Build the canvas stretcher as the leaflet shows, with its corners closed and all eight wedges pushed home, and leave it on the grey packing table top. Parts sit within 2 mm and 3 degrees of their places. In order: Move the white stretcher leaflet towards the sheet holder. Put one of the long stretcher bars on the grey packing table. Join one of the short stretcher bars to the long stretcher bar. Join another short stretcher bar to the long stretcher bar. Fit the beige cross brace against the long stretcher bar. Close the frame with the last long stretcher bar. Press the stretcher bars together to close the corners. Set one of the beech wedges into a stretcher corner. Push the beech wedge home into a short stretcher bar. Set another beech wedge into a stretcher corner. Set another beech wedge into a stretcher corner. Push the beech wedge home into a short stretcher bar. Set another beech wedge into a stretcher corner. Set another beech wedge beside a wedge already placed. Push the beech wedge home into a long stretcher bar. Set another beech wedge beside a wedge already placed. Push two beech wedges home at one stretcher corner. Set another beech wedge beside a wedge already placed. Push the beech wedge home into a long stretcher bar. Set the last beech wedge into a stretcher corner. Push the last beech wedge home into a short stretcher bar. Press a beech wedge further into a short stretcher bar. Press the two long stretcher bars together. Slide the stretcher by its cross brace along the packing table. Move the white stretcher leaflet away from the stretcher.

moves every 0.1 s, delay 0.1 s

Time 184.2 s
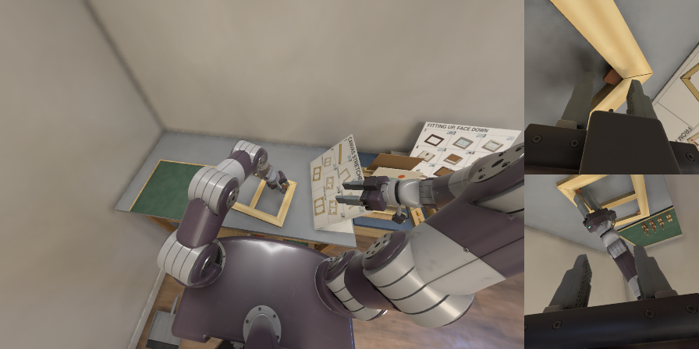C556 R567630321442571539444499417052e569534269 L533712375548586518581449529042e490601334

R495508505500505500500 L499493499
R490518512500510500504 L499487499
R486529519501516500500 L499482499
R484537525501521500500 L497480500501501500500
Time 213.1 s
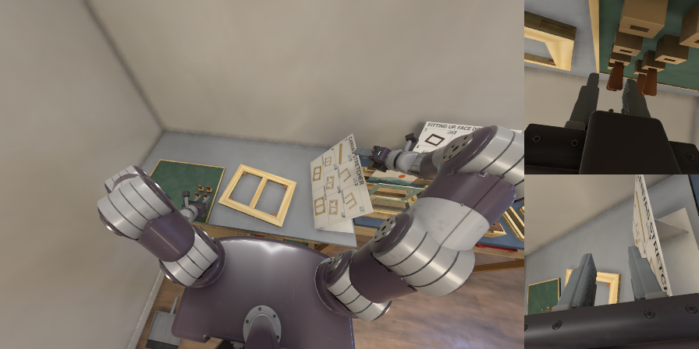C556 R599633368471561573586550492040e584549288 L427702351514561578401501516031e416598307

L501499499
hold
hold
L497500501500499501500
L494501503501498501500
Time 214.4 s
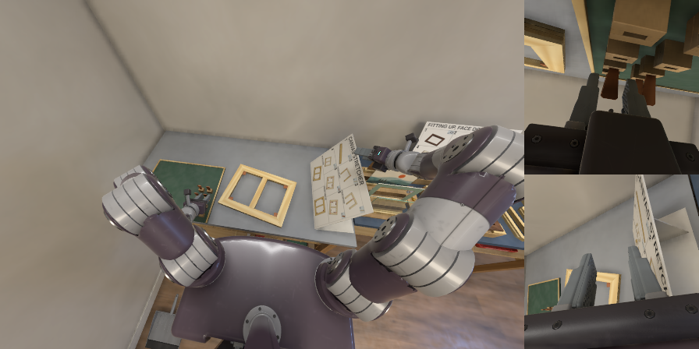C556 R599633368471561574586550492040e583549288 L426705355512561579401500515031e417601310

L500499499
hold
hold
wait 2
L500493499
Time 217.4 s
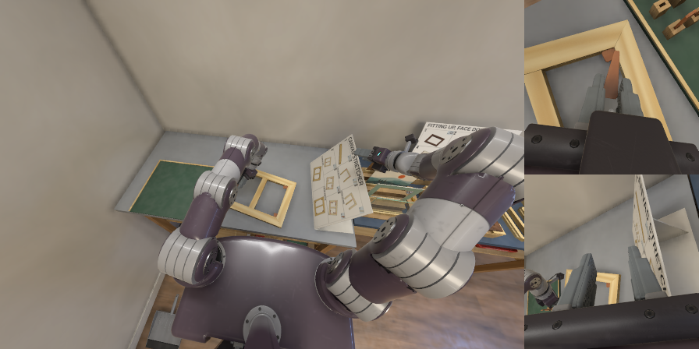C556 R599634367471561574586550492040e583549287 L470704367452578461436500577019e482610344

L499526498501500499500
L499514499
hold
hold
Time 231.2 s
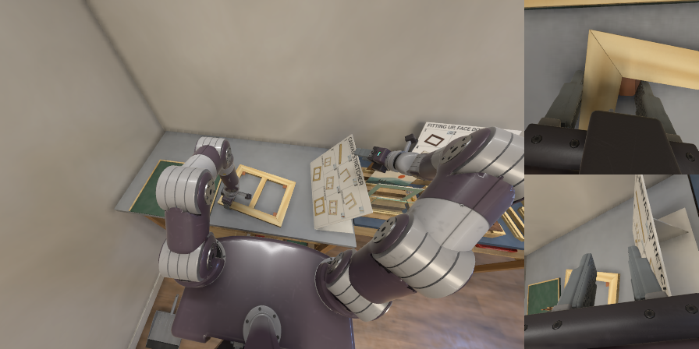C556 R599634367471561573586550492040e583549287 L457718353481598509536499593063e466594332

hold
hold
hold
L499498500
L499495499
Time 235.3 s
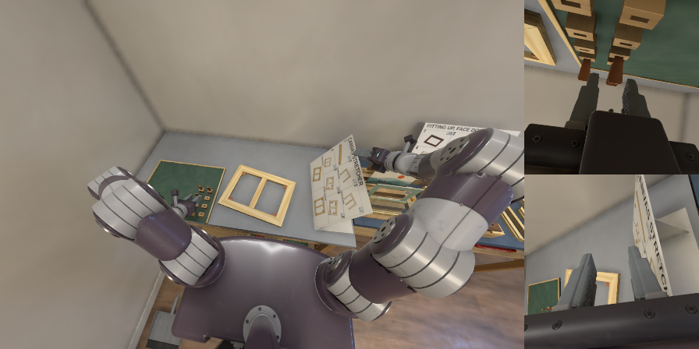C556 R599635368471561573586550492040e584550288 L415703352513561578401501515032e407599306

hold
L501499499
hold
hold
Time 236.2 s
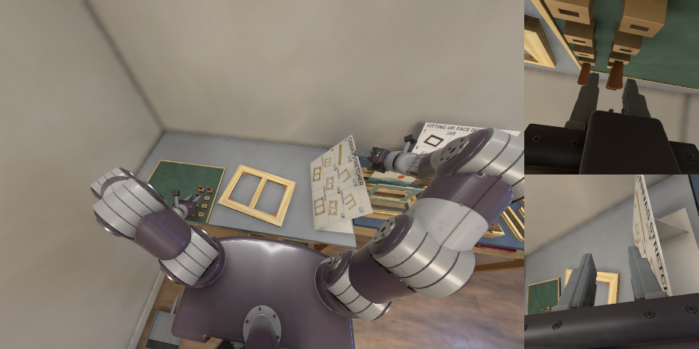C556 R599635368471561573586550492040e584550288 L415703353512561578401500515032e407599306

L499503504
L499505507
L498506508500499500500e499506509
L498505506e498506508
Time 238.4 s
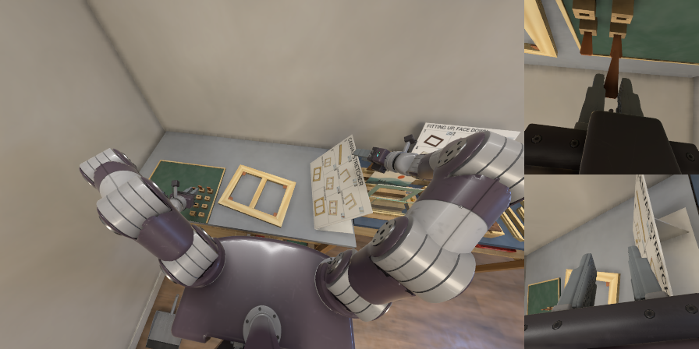C556 R599635368471561574586550492040e583551287 L419689356506563577405481523019e414583311

L530497495498516532500
L529500496497517532500
L529501497495517532500
L530501499493517532500
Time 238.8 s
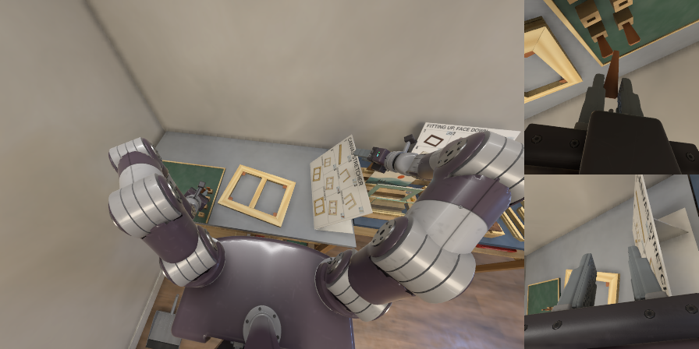C556 R599635368471561573586550492040e583551287 L431688355493567574433442546019e431581318

L530500502492518531500
L530500506491518530500
L531500510490519530500
L532499514488519529500
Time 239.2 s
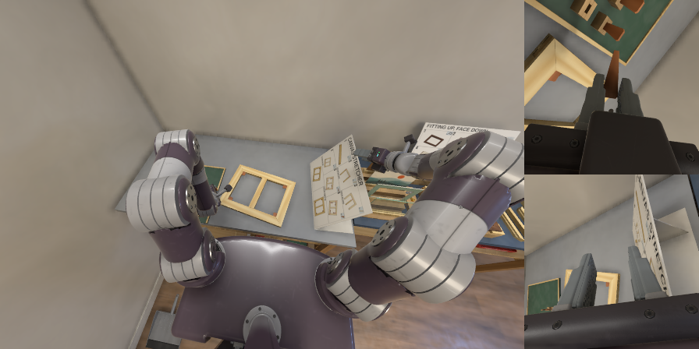C556 R599635368471561574586550492040e583551287 L445688358481570569480429567019e455579324

L532499518487519528500
L533500522486520527500
L533500525485521526500
L534499527484521525500
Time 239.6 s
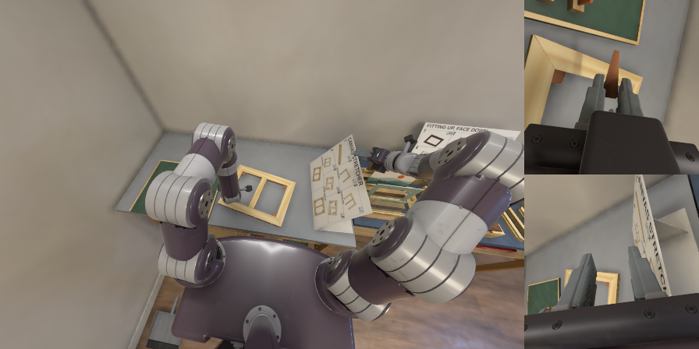C556 R599635367471561574586550492040e583551287 L460689367470574561529446579019e475577327

L535499530483521524500
L536499533482522523500
L535502533481522521500
L529518528484519517500
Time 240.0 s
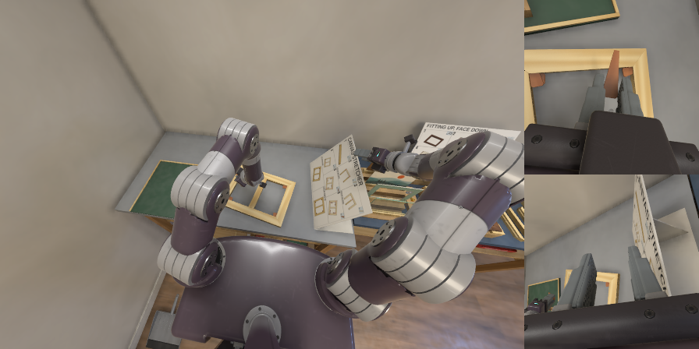C556 R599635367471561574586550492040e582551287 L476689381462577551566484573019e488579331

L521534520488514512500
L510540511494508506500
L501538503
L498530499
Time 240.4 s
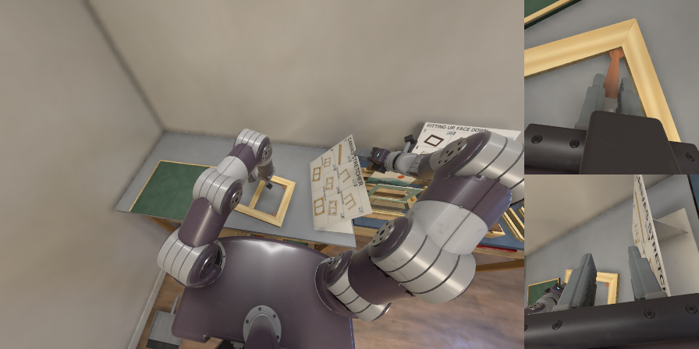C556 R599635367471561574586550492040e582551286 L482706387460579547576500565019e493596336

L497521498
L497511498
hold
hold
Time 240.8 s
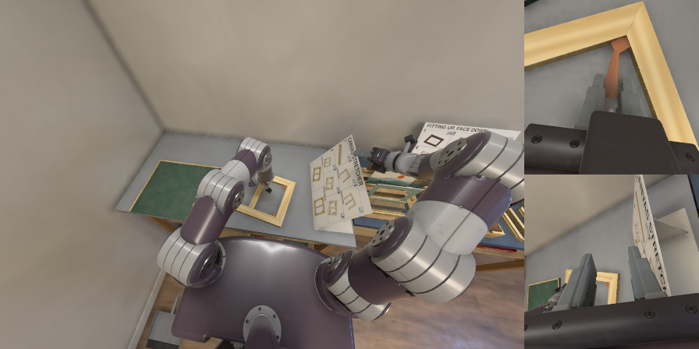C556 R599635367471561574586550492040e582551287 L482712386460579547577500564019e494601337

hold
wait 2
L497499499
hold
hold
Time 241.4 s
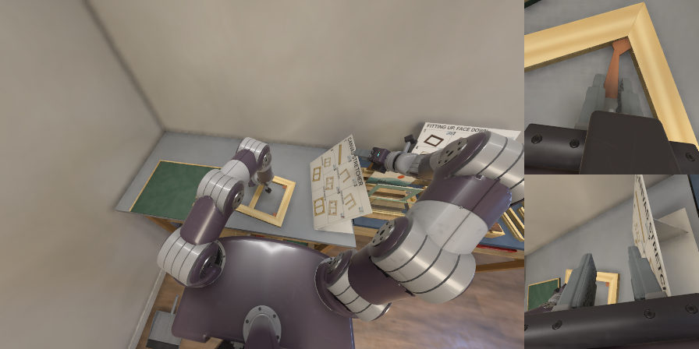C556 R599635367471561573586550492040e582551287 L482712386460579547576500565019e493601337

hold
L500502500
L502506500
L504510500
L504511501501500499500
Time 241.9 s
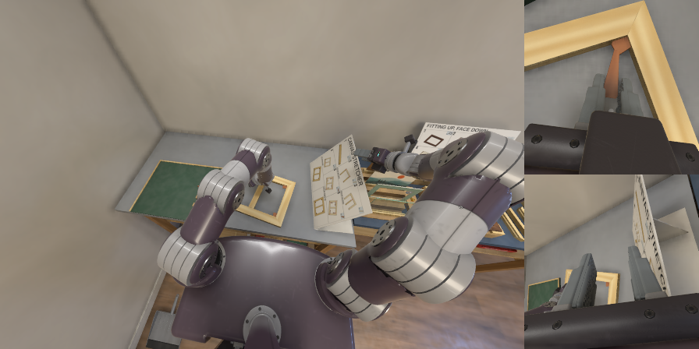C556 R599635367471561574586550492040e582551287 L482714387460579547576500565019e494604337

L500509504
L495505507
L492502508
L492500508
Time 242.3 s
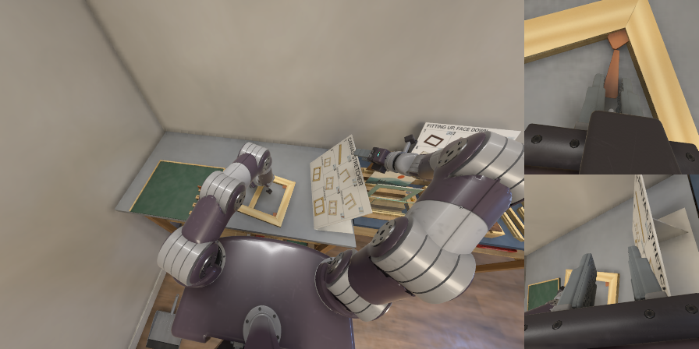C556 R599635367471561574586550492040e582551287 L482717389461578548576499565019e493608338

L493499507
L494499505
L495499503
L496499502
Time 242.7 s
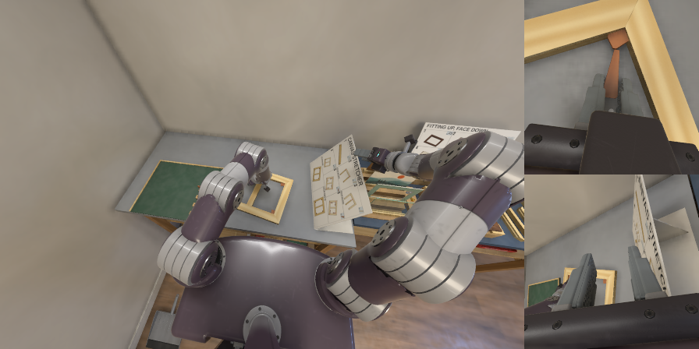C556 R599635367471561573586550492040e582551287 L480717392461579548576499565019e491608339

L496499501
L496499501
L496499501
L496499502
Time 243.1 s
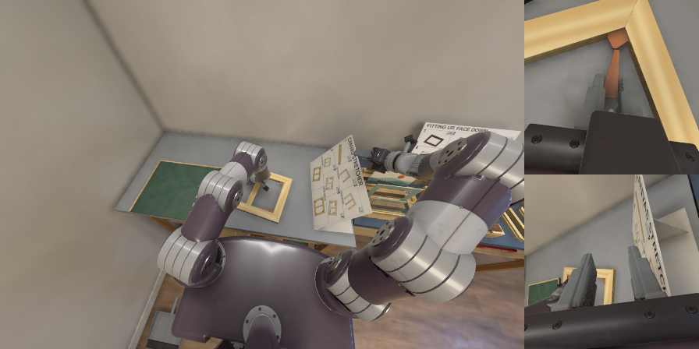C556 R599635367471561574586550492040e582551287 L479717393461579548576499564019e490608340

L495500502
L494500503
L495499502
L496499501
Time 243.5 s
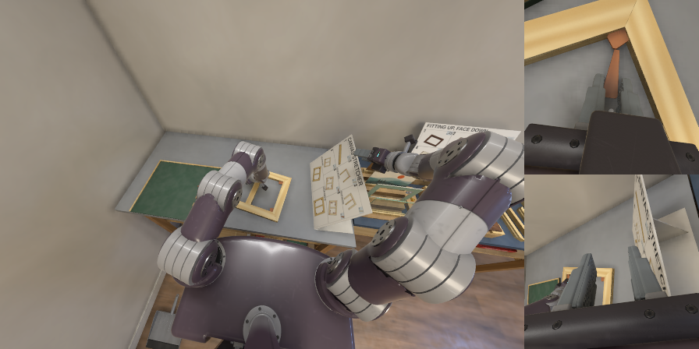C556 R599635367471561574586550492040e582551287 L477717394461579548576499565019e488608340

hold
hold
hold
L500499499
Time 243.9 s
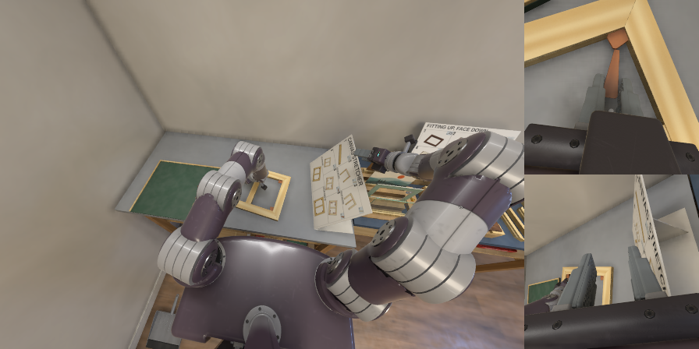C556 R599635367471561574586550492040e582551287 L476717394461579548576499565019e488608340

L500499498
L501499497499500499500
L502499497498499498500
L502499498497498498500
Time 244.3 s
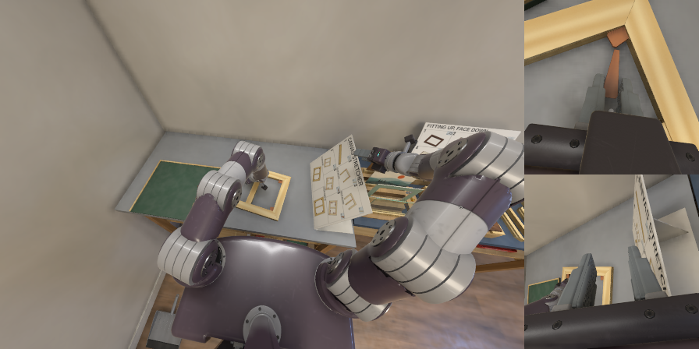C556 R599635367471561573586550492040e582551287 L477717394461580547576499565019e489608340

L501500499497497499500
L500500499498498499500
L499500499499499499500
L499499499
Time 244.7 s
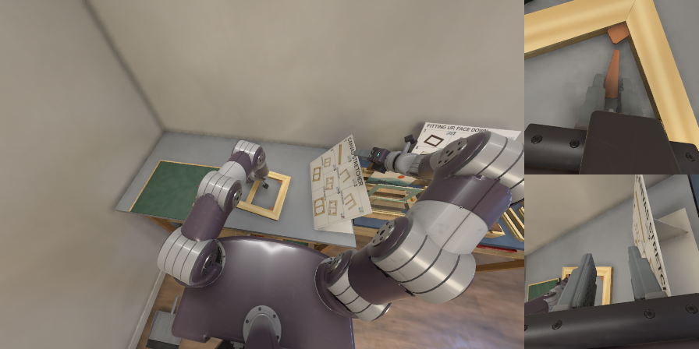C556 R599635367471561573586550492040e582551287 L478717394461582543574500567019e488608341

hold
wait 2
L498500500
L497500501500499500500
L496500502
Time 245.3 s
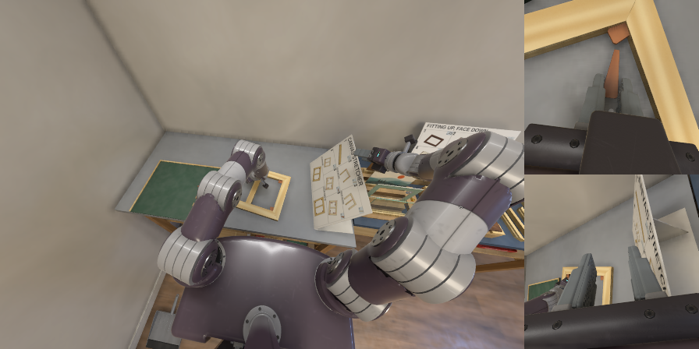C556 R599635367471561574586550492040e582551287 L478717394461582543574500567019e488608341

L495500503
L494499504
L493498505
L493499506
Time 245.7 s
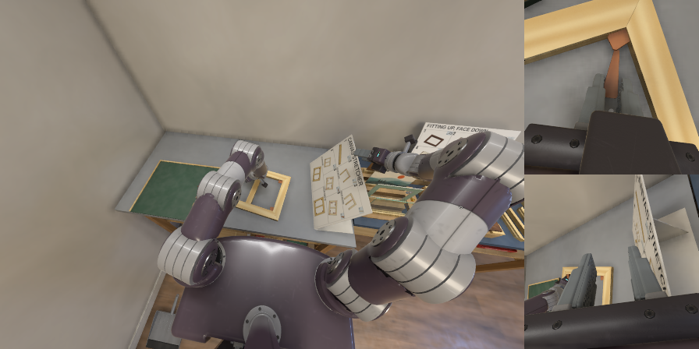C556 R599635367471561573586550492040e582551287 L476717396461582542573500568019e486608342

L494499505
L495499503
L496499502
L496499502
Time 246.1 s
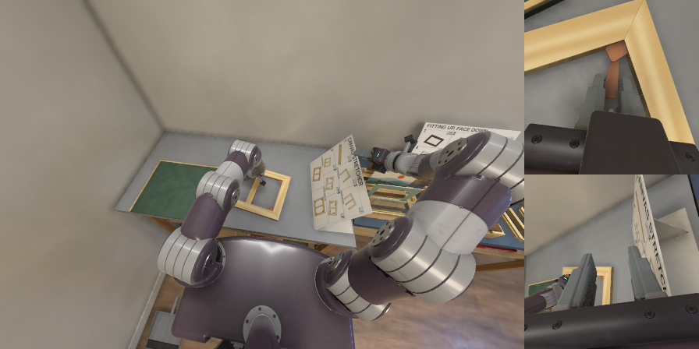C556 R599635367471561573586550492040e582551287 L474717398461582542573500568019e485609342

L496499502
L497499501
L497498501
L496499501
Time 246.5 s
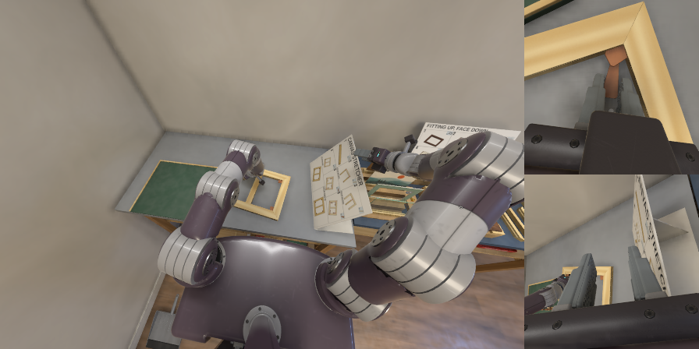C556 R599635367471561574586550492040e582551287 L473717399461582542573500568019e484609343

L495499502
L495499502
L494499502
L495500501
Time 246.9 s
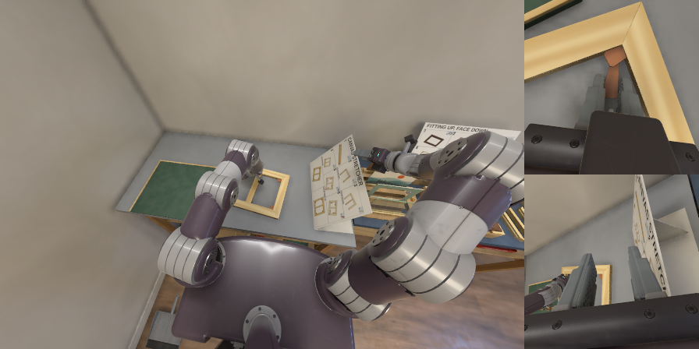C556 R599635367471561573586550492040e582551287 L471717400461582542573500568019e483609343

L496500501
L498499500
hold
hold
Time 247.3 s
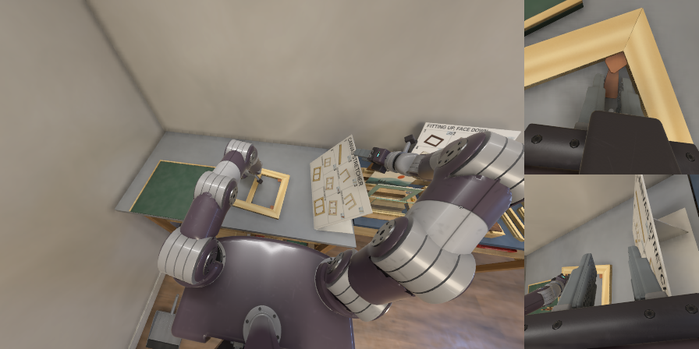C556 R599635367471561573586550492040e582551287 L470717401461582542573500568019e482610343

hold
hold
hold
L500499499
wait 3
L499499500500499500500
L498500500500498499500
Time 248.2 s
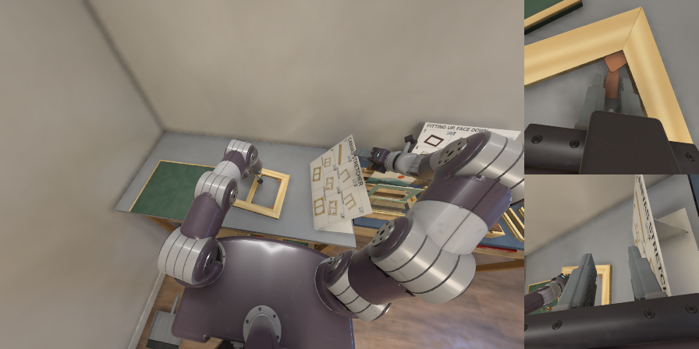C556 R599635367471561573586550492040e582551287 L470717401461582542573500568019e482610343

L497500500
L497499500501499500500
L497499500
L497499500500500500500
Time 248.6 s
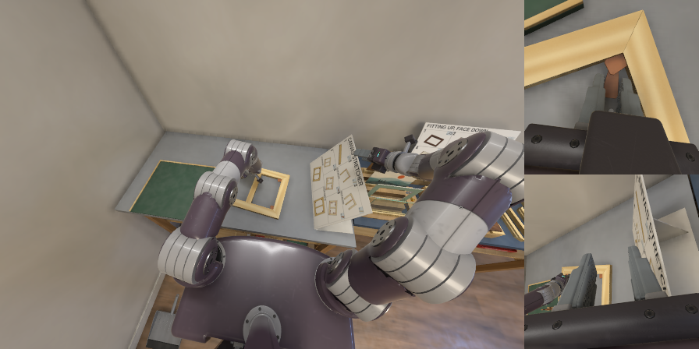C556 R599635367471561573586550492040e583551287 L470717401460582542572499570019e482610344

L497499500
L497499499
hold
hold
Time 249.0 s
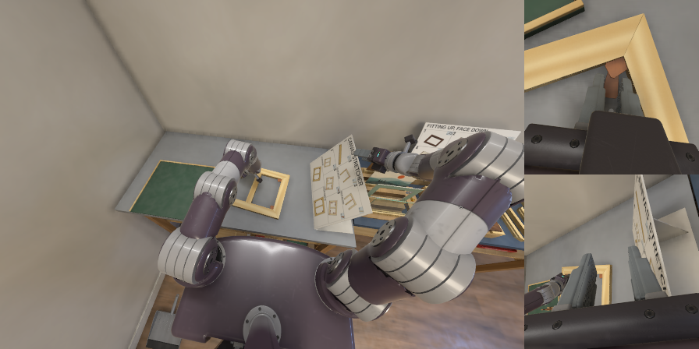C556 R599635367471561573586550492040e582551287 L469717402460582542572499570019e481610344

hold
L499499499500500500510
L499499499500500500503
L499498499
L500494499
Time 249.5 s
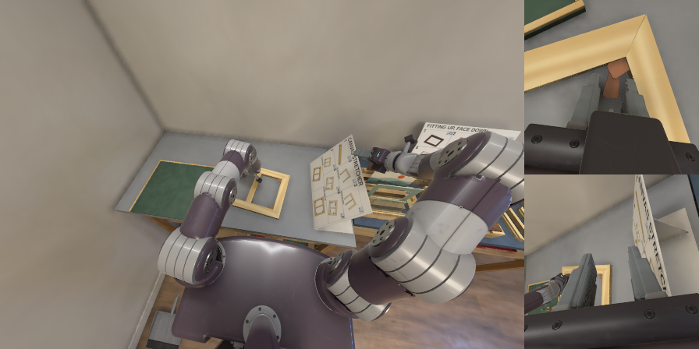C556 R599635367471561574586550492040e582551287 L469717402460582542572499570022e481610344

L500491498
L501487497
L501489497502495497500
L500494498504487492500
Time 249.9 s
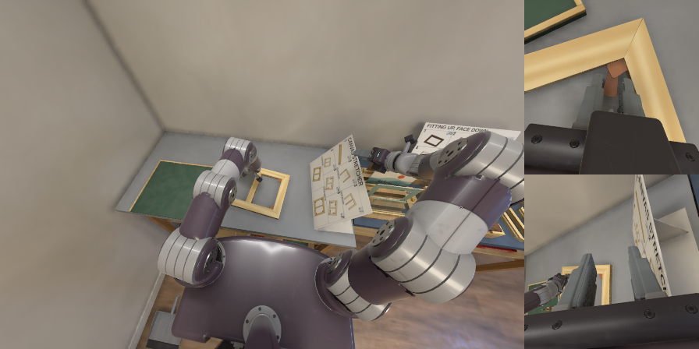C556 R599635367471561573586550492040e583551287 L469713401461582542571499570022e482605343

L498499498506479487500
L497500499509474484500
L497500498510471482520
L498500498509470482500
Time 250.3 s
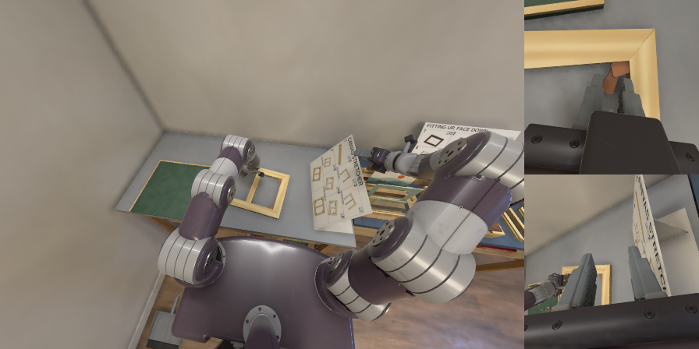C556 R599635367471561573586550492040e583551287 L469713401464585538542478588022e479604344

L499500499509470482500
L498500499510471482500
L498500498509472482500
L498500498508473483500
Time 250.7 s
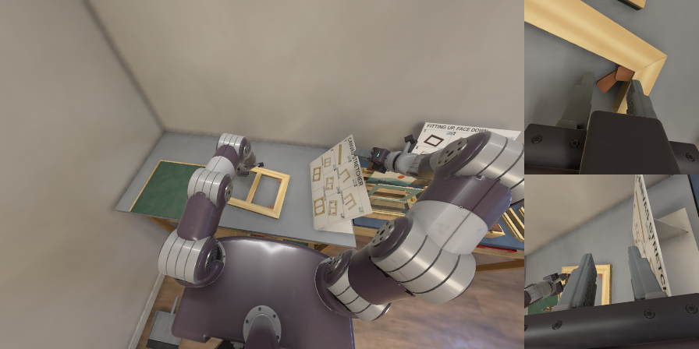C556 R599635367471561573586550492040e582551287 L468713401472589536492460591042e475602344

L498500499507477485500
L499499499506482488500
L499499499504488493500
L499499499502494497500
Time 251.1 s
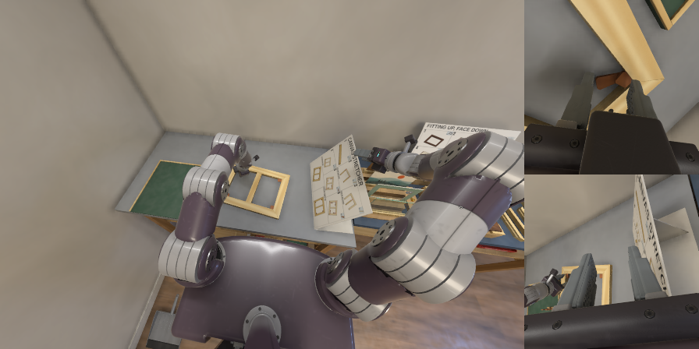C556 R599635367471561573586550492040e583551287 L468713401479590537456457579042e473602343

hold
hold
L499501499500501500500
L499504499
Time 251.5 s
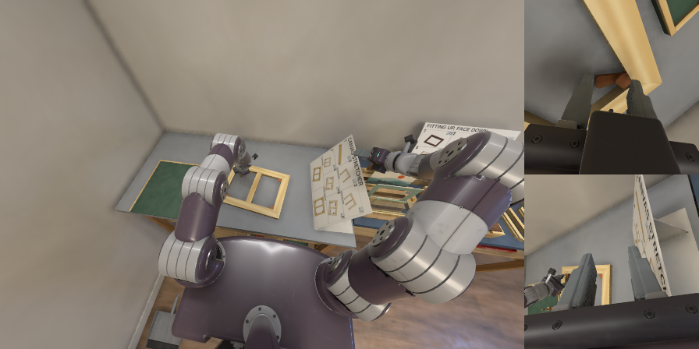C556 R599635367471561573586550492040e583551287 L468713401479590537453457577042e473602343

L498506500501501500500
L498506500
L498504501
L498501502
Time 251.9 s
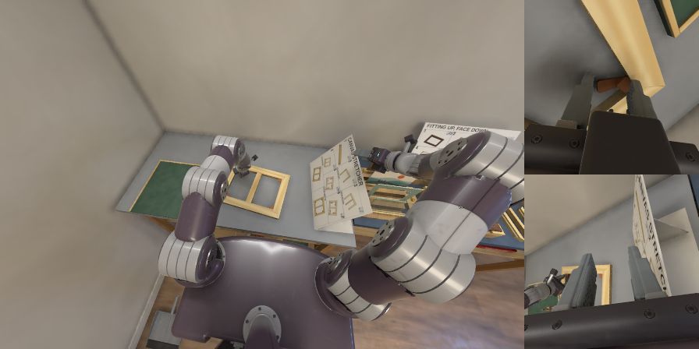C556 R599635367471561573586550492040e583551287 L468716401479590538454457578043e472605343

L499500503
L500500504
L501500506
L501500506
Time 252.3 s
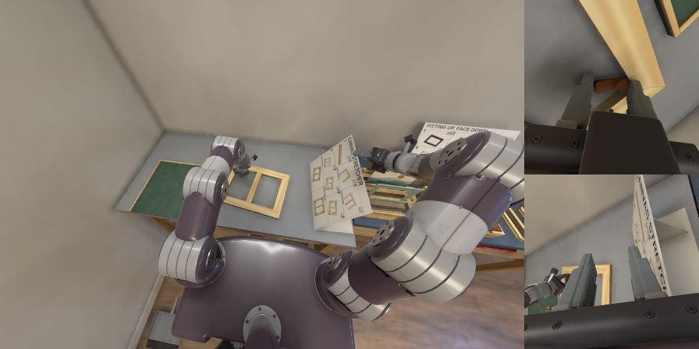C556 R599635367471561574586550492040e583551287 L468716403479590537454457578043e472606344

L501500506
L500500507
L498500505
L497500506
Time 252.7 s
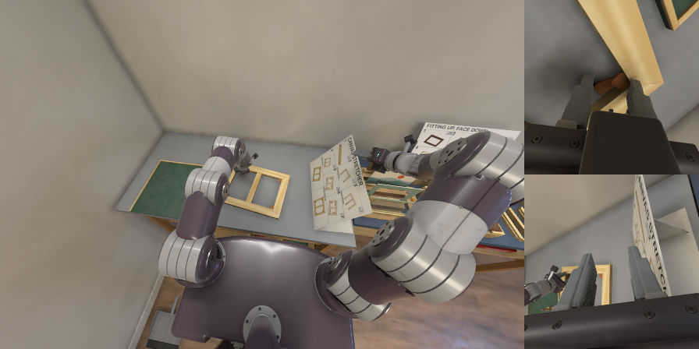C556 R599635367471561574586550492040e583551287 L468716405480590538454457578043e472606345

L496500506
L496500505
L496499504
L496499503
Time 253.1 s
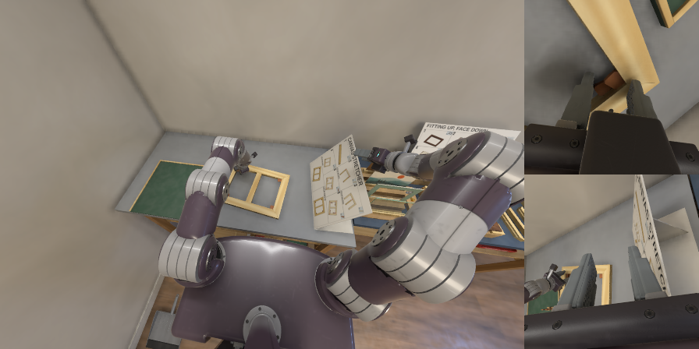C556 R599635367471561574586550492040e582551287 L467716407480590538454457578043e471607346

hold
hold
L501499496
L503498493
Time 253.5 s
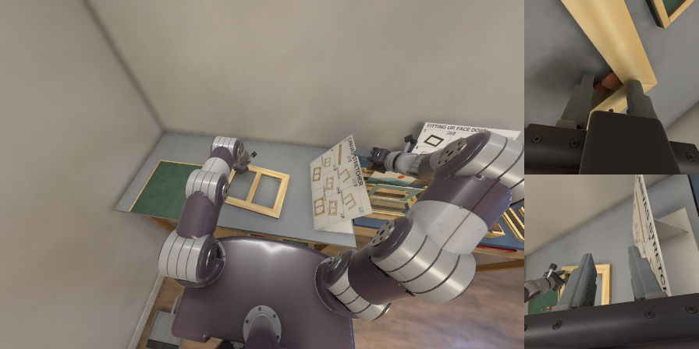C556 R599635367471561573586550492040e583551287 L466716408480590538454457578042e471607346

L504495491
L504492491
L502494494
hold
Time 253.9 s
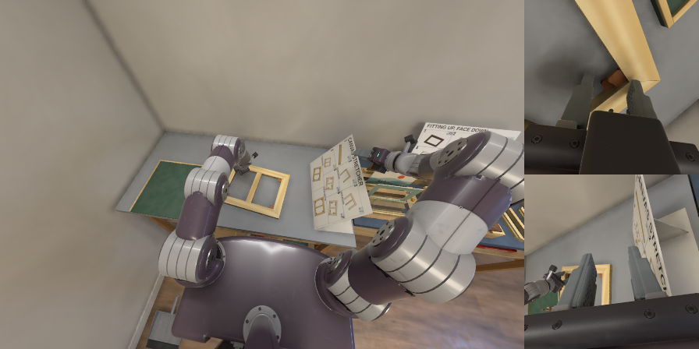C556 R599635367471561573586550492040e583551287 L468714404480590538454457577042e473604344

L499500498
hold
L499497498500501500539
L499488498500502501500
